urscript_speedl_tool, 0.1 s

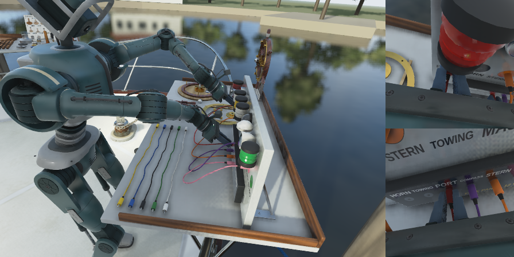R 186 551 797, 80 59 -9, -11 0 -99, 13. L 227 441 958, 80 59 -9, -11 0 -99, 13. Base. Camera 1494, 3 52 85, 100 -6 0

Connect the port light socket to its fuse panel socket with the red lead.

speedl(in_tool([-0.002, 0.001, -0.003, 0.03, 0.01, -0.01]), a=5) # right
rq_move(193) # right
speedl(in_tool([0.000, -0.005, 0.001, -0.03, -0.03, 0.02]), a=5) # left
rq_move(193) # left
set_base([-0.005, -0.001, 0.00])
